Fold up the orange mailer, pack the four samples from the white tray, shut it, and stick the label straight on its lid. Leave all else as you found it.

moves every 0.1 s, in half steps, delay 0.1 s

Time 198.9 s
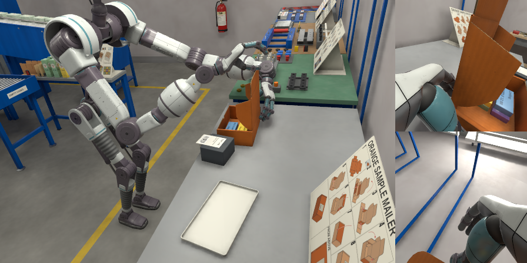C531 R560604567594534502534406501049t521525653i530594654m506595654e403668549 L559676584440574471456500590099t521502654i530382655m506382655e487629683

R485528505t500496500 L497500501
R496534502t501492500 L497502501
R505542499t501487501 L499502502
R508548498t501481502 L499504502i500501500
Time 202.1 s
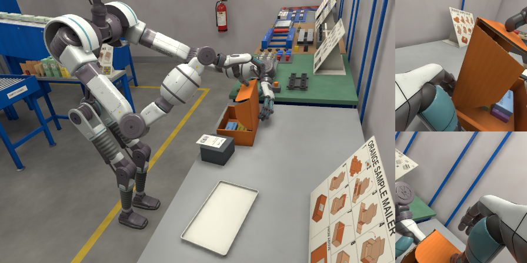C531 R553627572540592501592460503053t521521653i530594654m506595654e419651535 L559675584440574470456500590098t521502654i529385655m506382655e487630683

R501522505499500557500e573412476 Li500498500
R497526505500500556500e569420490
R488530509500500547500e548444498
R468536511500500519500
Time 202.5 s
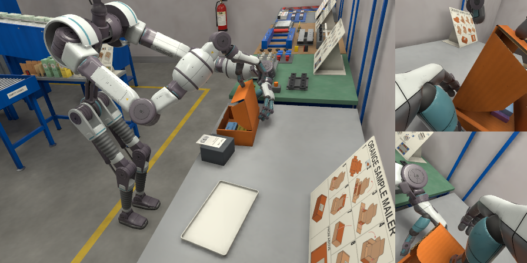C531 R550633573501600500600499502056t521518653i530594654m506595654e433634532 L559676584440574471456500590098t521502654i529383655m506382655e487630683

R451540515502500489500t500500501
R444546511501500470500t500502500
R447546511500500461500t500503500
R454554510501500459500t500504500
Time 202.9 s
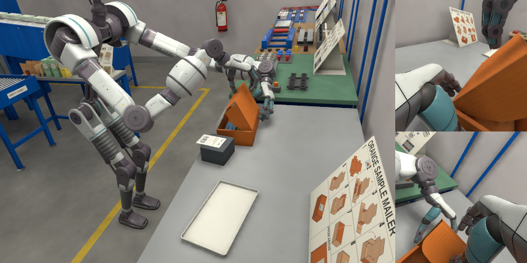C531 R540641576516599500599484502055t522519653i530594654m506595654e418648528 L558675584440574471456500590098t521502654i529383655m506382655e487630683

R463558508502500462500
R468558507503500464500t499503500 Li501499500
R471554506502498466500t499501500
R472552504500500465500t500503500i500498500m500499500
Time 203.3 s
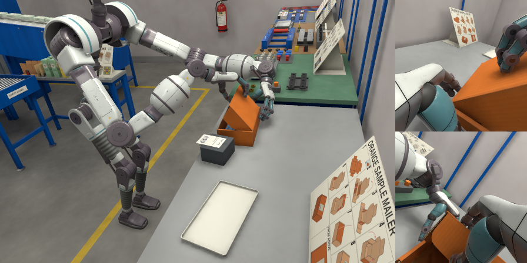C531 R534652578540591501591460502053t522521653i530595654m506595654e396662528 L559675584440574470456500590099t521502654i530382655m506382655e487630683

R475548504500500465500t500506499i500496500m500498500
R476544505501498470500 Li500501500
R485536502502500478500i500496500
R493522500500500488500t501503500i500496500
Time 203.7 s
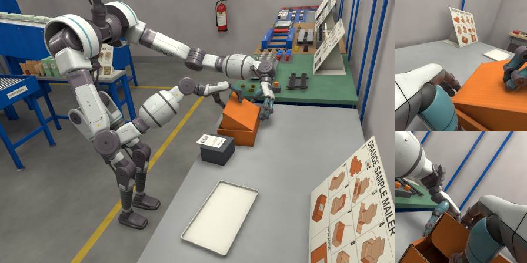C531 R529660579558582502582442501051t521522653i530595655m506593654e379671532 L559675584440574470456500590099t521502654i530381655m506382655e487630683

Rt501502500i500497500 Li500502500
Rt500501500
Ri500498500m500501500
hold
Rt500501500
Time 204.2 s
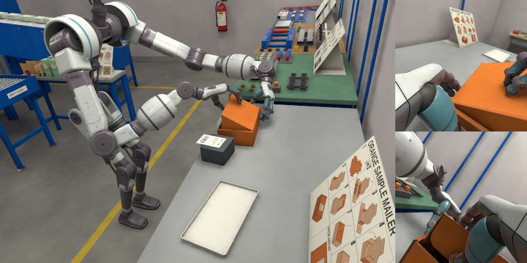C531 R529661579559581502581441502053t522521653i530595655m506593654e377672533 L559675584440574470456500590099t521502654i530382654m506382655e487630683

R505502499498500515500e528480480
R508506498498498538500t500502500
R507508500498498555500t499505500
R505514503498498559500t499508499i500496499m500499500
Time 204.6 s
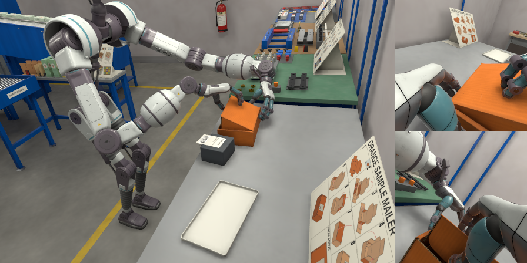C531 R529663579539592502592461503055t523519654i530594655m506594654e389665528 L559675584440574470456500590099t521502654i529381654m506382655e487630683

R510514503498500559500 Li501503500
R521514501498500559500i500497500
R525512496499498541500t499509499i500497500
R525512494t499513499i500496500m500498500
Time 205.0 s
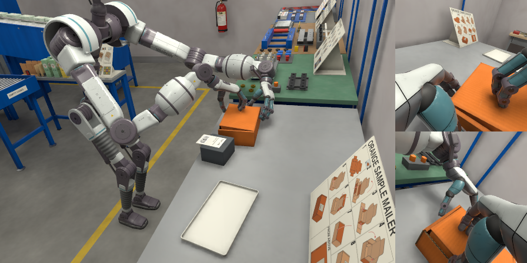C531 R530666579502600501600498503054t523518653i530591654m506593654e408655529 L559675584440574470455500589100t521502654i529380654m506382655e487630683

R517516494499500502500t499509499i500499500m500499500 Li501505501
R508518495t498502500i500504501m500502501
R504520498i500506501m500504501 L512490512i501506502
Ri500507501 L535478528i502507502
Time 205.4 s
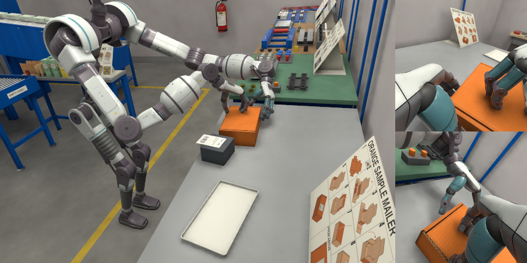C531 R532667579501600501600499503052t523520653i530592655m506593655e409655530 L560675585440574470455500589100t521502654i529380654m506382655e487629683

R504494498t497504500 L551468540500500500500i502507502
R504458498m500502500 L554468542i501501500
R504448498t499501500i500501500 L538474530i499497500
R500468500t501499500i500499500m500499500 L514484511i499496499
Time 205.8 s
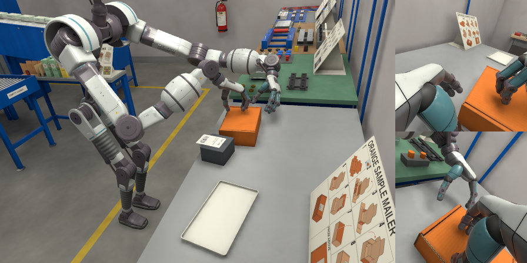C531 R533661578501600500600499503052t520523653i530596655m506595655e412653530 L570668593440574470455500589098t521502654i531385655m506382655e492621681

R497494501i500498500m500499500
hold
L502500501
hold
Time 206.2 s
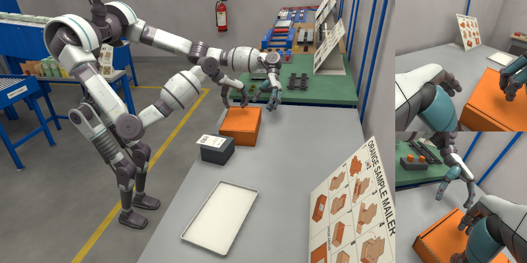C531 R532660578502600500600498503052t521522653i530594655m506594655e412653530 L570668593440574470455500589099t521502654i530382655m506382655e492620681

hold
R500500500 L502502501
hold
L500502500
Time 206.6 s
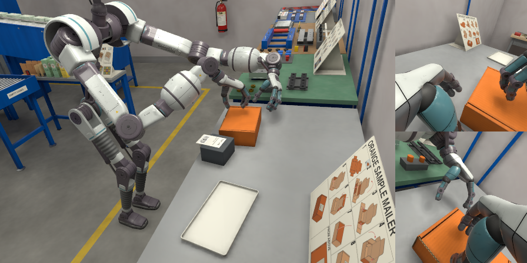C531 R532660578502600500600498503052t521522653i530594655m506594655e412653530 L570668593440574470455500589099t521502654i530382655m506382655e492620680

hold
hold
Rt500499500
Rt500494501i499507501m500492496
Rt500483502i496519502m501477482
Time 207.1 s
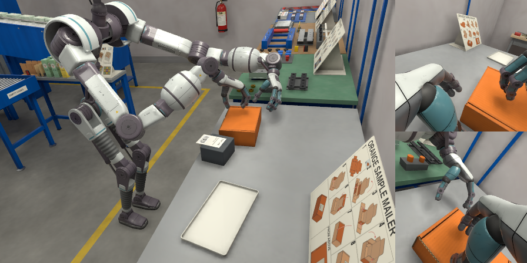C531 R532660578502600500600498503053t521520654i530596655m506592654e412653530 L570668593440574470455500589099t521502654i530382655m506382655e492620681

Rt501475500i494525500m502464460
Rt501474498i494522497m502471452
Rt500481497i495516496m502486465
Rm501497480
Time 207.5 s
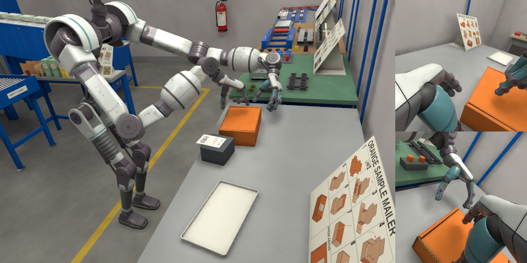C531 R532660578502600500600498503080t522490653i522626654m508555602e412653530 L570668593440574470455500589099t521502654i530382655m506382655e492620681

Rt500496499i499504499m500500491
hold
R496496495t500502501i500498501 L505492508t500499500i500502500m500502500
R484480479t500506502i500495502 L517468534501498498500t500496500i500506500m500506500
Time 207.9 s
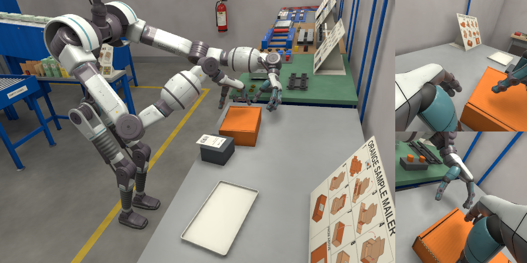C531 R532660578502600500600498503085t522487652i521629653m508555593e412653529 L570668594440574470455500589098t521501654i530383655m506383655e492620681

R472466465t500509501i500492502 L524448549501502491500t500492500i500509500m500509500
R464462458499502495500t500510501i500490501 L510446534503514476500t500490500i500510500m500510500
R459472455498506492500t500510500i500490500 L491460507507524465500t500490500i500510500m500510500e504490537
R455482450497510489500t500510500i500490500e449508460 L478476487507526460500t500491500i500510500m500511500e500498535
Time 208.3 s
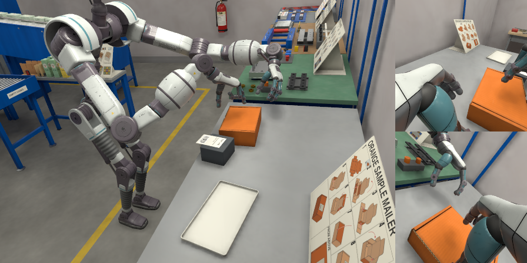C531 R525653570506600499600494501066t522499654i521616655m508555593e406653522 L573658601451584477463504593076t521491654i530395655m506395655e494617689

R455488450496514484500t500510500i500491500e437512461 L474482477507528460500t500491500i500511500m500511500
R454492452495516481500t500510500i500490500e429518467 L471488474507528460500t500491500i500511500m500511500
R451498453495516481500t500510500i500490500 L470488473507528460500t500491500i500511500m500511500
R451498453493516480500t500502500i500497500m500500499 L469488474507528460500t500491500i500511500m500511500
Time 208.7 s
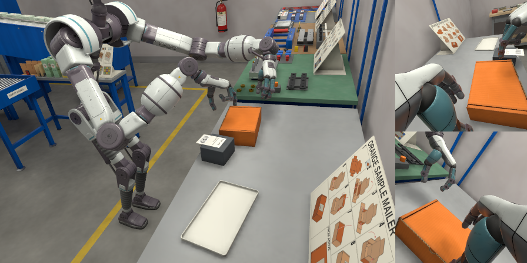C531 R515651559519598495598481490047t522512654i521603655m508555593e390656515 L568656596476597490485506599050t521480654i530409655m506409655e493618695

R451500453493516480500t500497500 L469488474506528459500t500490500i500511500m500507500
R451500453494518478500t500499500i500498500 L467492473506530459500t500490500i500505500m500505500
R453500454494518478500t500503500 L472494476507526465500t500499499m500502499
R453500454494516478500 L485498486504514481500t501492498i500507499m500506499
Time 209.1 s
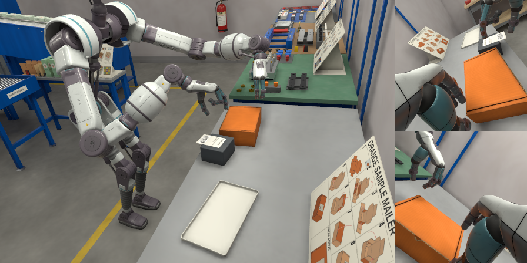C531 R505650548533593488591465479046t522512654i521601655m508555593e372661512 L563654591505600498507502600032t521470654i530418655m506417655e492619699

R453500454493516480500t500504500 L496498495t500498500i500502500m500502500
R453502454493518480500t500505499i501494499e415510498 Lt500497500
R454502452494518478500t499499500i500500499e415510503 L500500500500500500500i500499500m500500501
R454502452494518478500t499500500i500501500e415512510 Lt501491498i500505498m500503499
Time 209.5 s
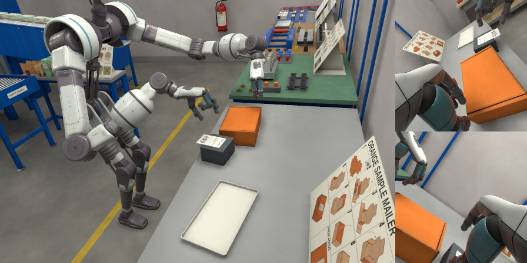C531 R496650537546587479581450470039t522516653i522597654m508555592e353663512 L562653590507600498509502600026t522466653i530420655m506419655e492619699

R451502453494518478500e418514517 Lt500499500i500499500m500500499
R453500454493518477500e420512522 Lt500500501m500499500
R459502459492516482500
R479502476
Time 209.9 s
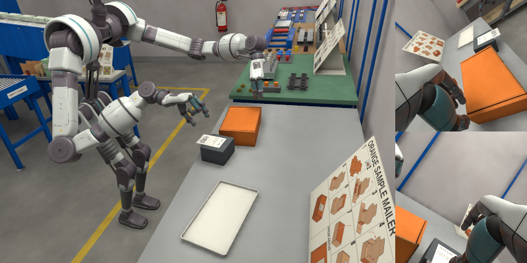C531 R486649527555578470568437463041t521515653i522600655m508555592e336665515 L562653590507600498509502600024t522465653i530420654m506420654e492619699

R495502492498504496500 L502502501
hold
hold
hold
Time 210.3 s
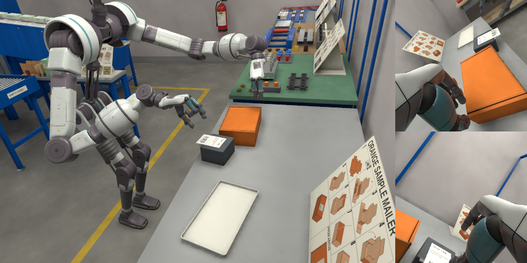C531 R486649526556576468567435463041t521515653i522600655m508555592e335666516 L563654590507600498509502600024t522465653i530420654m506419654e492619699

hold
L498498499
L498498499
R500500500 L498498499
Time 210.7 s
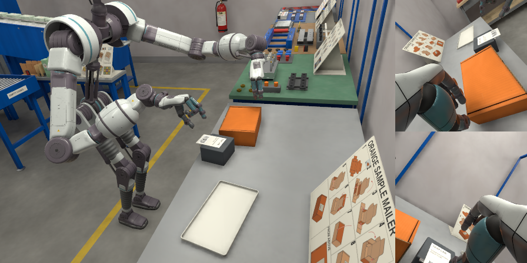C531 R486649526556576468567435463041t521515653i522600655m508555592e335666516 L562653590507600498509502600024t522465653i530420654m506419654e492619699

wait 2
R500506500
R497532505502500501500t500504500i499496500
R494562510i500495500
R496576507t500505500i500495500e466512526
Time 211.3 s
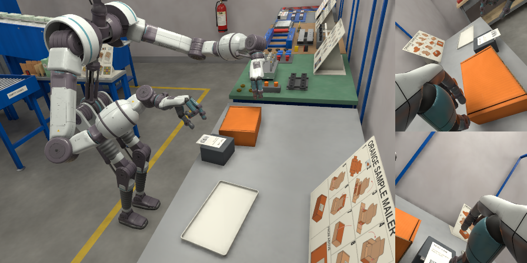C531 R485654527556577469567436462038t521517654i521598655m508555592e332667520 L562653590507600498509502600024t522464653i530420654m506419654e492619699

R499572502t500504500i500495500
R505560496t500504500i500495500m500500501
R510546494t500504500i500495500
R517526491t500504500i500495500
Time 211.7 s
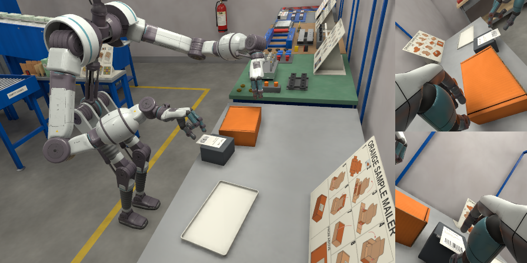C531 R485668527556577468567436462030t521522654i522592655m508554593e328669524 L562653590507600498509502600024t522464653i530420654m506419654e492619699

R521510489500498500500t500505500i500495500
R524502486t501505500i501495500
R523502488t501505500i501495500
R517500491t500505500i500495500
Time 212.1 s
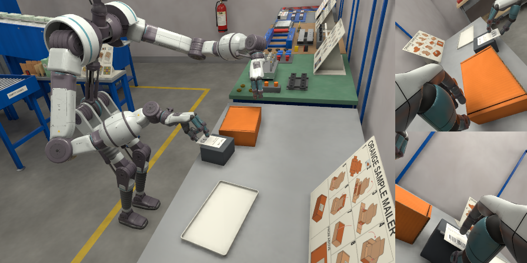C531 R490670525556577469567436463022t521528654i523586655m508554593e332670524 L562653590507600498509502600024t522464653i530420654m506419654e492619699

R508498495t500505500i500495500
R500492500t500505500i501495500 L500500500
R496488502t500505500i501495500e500496493
R493488503t500505500i501495500e498496492
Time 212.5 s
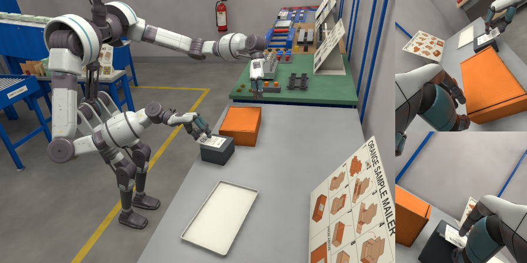C531 R491669524556577469567436463013t522534654i524580655m508555593e333669523 L562653590507600498509502600024t522464653i530420654m506419654e492619699

R493490503t500505500i500495500e499498495
R496492502t500506500i500495500e499498497
R497492501t499506500i500495500e499498497
R497494501t500506500i501495500e499498497
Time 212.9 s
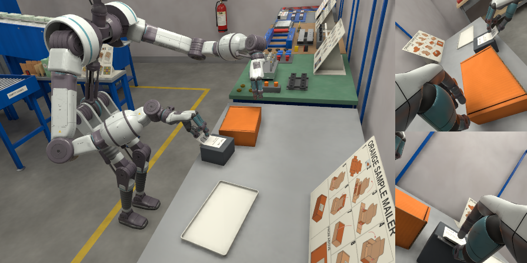C531 R490667525556577469567436463003t522540654i524574655m508555593e333669522 L562653590507600498509502600024t522464653i530420654m506419654e492619699

R496496502t500506500i501495500e498500499
Rt500506499i501495500
R499500502t500506500i501495500
R497502501t500502499i500498499
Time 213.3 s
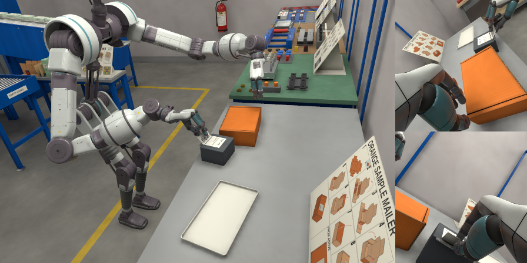C531 R490666525556577469567436463000t522548653i525568655m508555593e333669522 L562653590507600498509502600024t522464653i530420654m506419654e492619699

R496502502t500505498i500494498m500500498
Rt501509496i501491496m500499496
Rt501511496i502489496
Rm501500496
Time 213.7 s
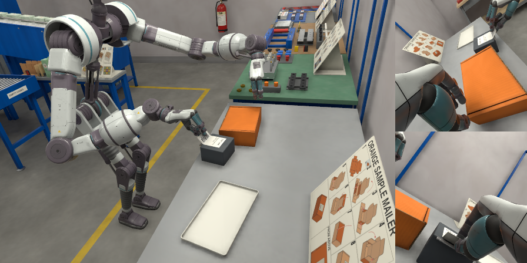C531 R489667525556577469567436463000t522550652i525566655m508554590e332669522 L562653590507600498509502600024t522464653i530420654m506419654e492619699

Rm501500496
Rm500500496
Rm500500496
R500498500
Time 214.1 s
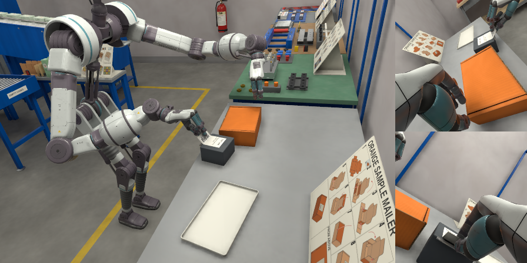C531 R489667525556577469567436463000t522550652i525566655m509554585e332669522 L562653590507600498509502600024t522464653i530420654m506419654e492619699

R501494498m500500496
R503488499
R504482498m500500497
R507476497m500501498
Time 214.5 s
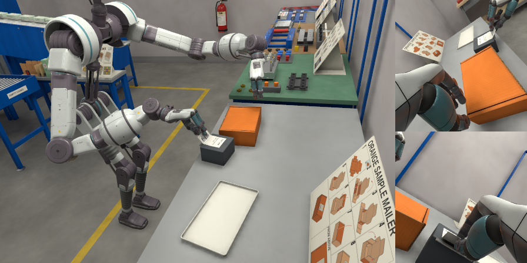C531 R490665525556577469567436463000t522550652i525566655m509554581e333669521 L562653590507600498509502600024t522464653i530420654m506419654e492619699

R507466497
R505458499e518490481
R503448499e521486476
R498440499e523486477
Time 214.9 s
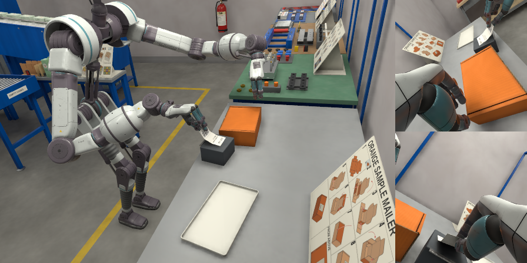C531 R491657524556577469567436463000t521550652i525566654m509555580e337667518 L562653590507600498509502600024t522465653i530420654m506419654e492619699

R489428503e521486476
R483424509e520486477
R486450508e515490486
Re506496494
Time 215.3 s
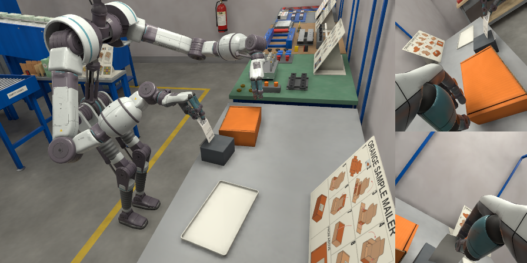C531 R489642525556577469567436463000t521550652i525566654m509555579e341664513 L562653590507600498509502600024t522465653i530420654m506419654e492619699

R500500500
hold
hold
hold
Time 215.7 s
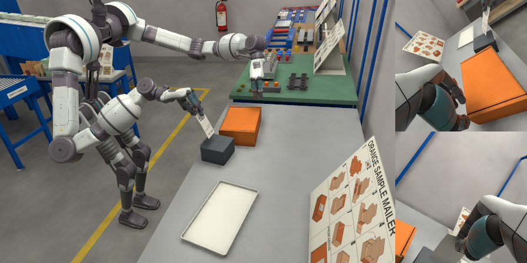C531 R488642526556577469567436463000t521550652i525566654m509555579e341664513 L562653590507600498509502600024t522464653i530420654m506419654e492619699

R533496527505500496500 L498510457
R565494550509502493500 L496520421
R582494558509502493500e595536559 L497518438
R584494559507500492500e590526556 L503506479
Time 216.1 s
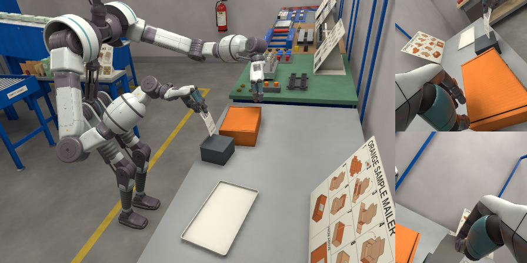C531 R497641532558576472565436460000t521550652i525566654m509555579e355670522 L561656580507600498509502600024t522464654i530420654m506419654e492620690

R579490563508500491500e586522558
R575488565508500491500e583518561
R577490562508500491500e580514561
R579494559510500492500e576508564
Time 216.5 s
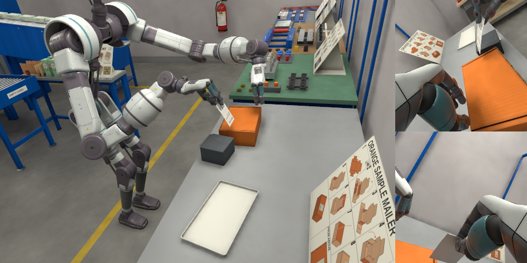C531 R515639546562574476561434456000t521550652i525566654m509555579e374674535 L561655579507600498509502600024t522464654i530420655m506420654e492620690

R577504558509500493500e568506561
R572512555507500492500e556504559 L500500500
R553546536e520510544
R529576517502500497500e486514527
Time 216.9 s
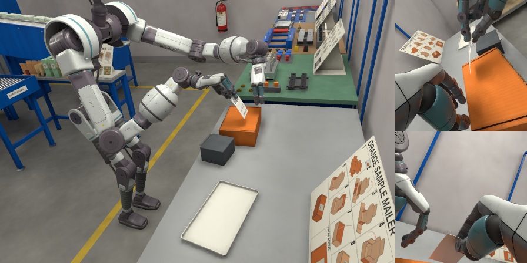C531 R532640558566573480558434452000t521550652i525566654m509555579e385675547 L561656579507600498509502600024t522464654i530420655m506419654e492620690

R501580505502500497500e461518514
R484564504501500494500e452518511
R474552505499500495500
R475546506498500496500
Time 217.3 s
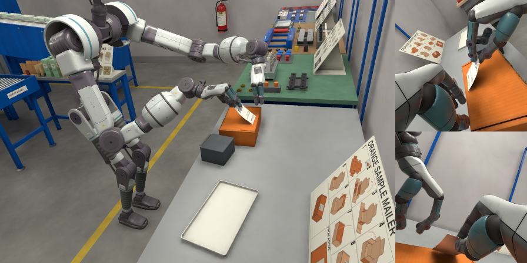C531 R532655560568571480556433451000t521550652i525566654m509555579e376679550 L561656579507600498509502600024t522464654i530420655m506419654e492620690

R485528505
hold
hold
hold
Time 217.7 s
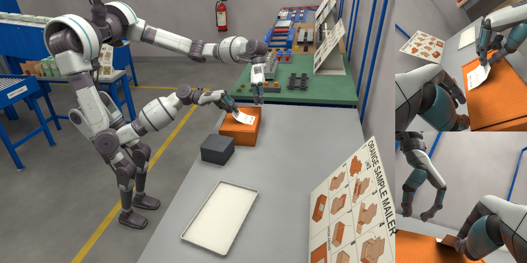C531 R529660560569570479555432452000t521550652i525566654m509555579e373680551 L561656579507600498509502600024t522464654i530420655m506420654e492620690

hold
R500500500497496501500
R499500502495492501500
R499502502495490501500
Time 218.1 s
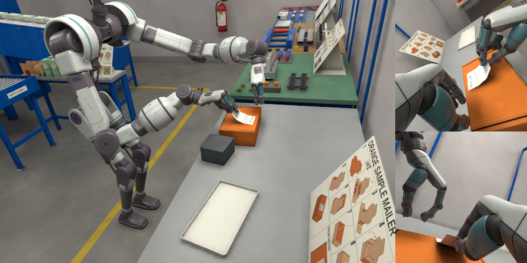C531 R529660561569570479556431454000t521550652i525566654m509555579e373679549 L561656579507600498509502600024t522464654i530420655m506420654e492620690

R499504502495490501500
R493516503496494500500
R488528505497498498500
R488528505498498496500
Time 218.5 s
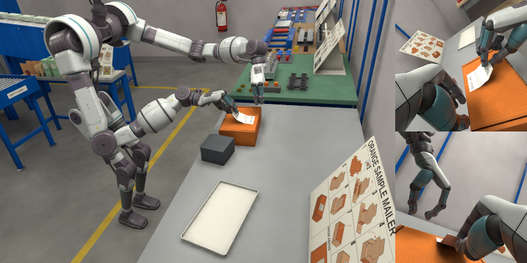C531 R528663561569569480559430459000t521550652i525566654m509555579e369679546 L561656579507600498509502600024t522464654i530420655m506419654e492620690

R491518504499500495500
R495508501
hold
hold
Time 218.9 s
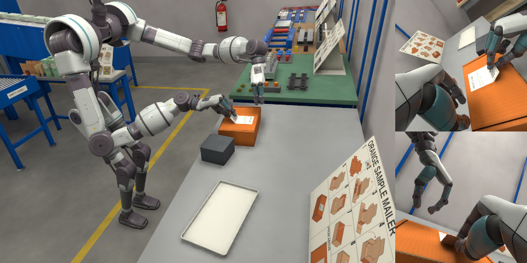C531 R526666562571567480557428460000t521550652i525566654m509555579e367680548 L561656579507600498509502600024t522464654i530420655m506419654e492620690

hold
L478502466
L456504430
L444506414500500500500e498508457
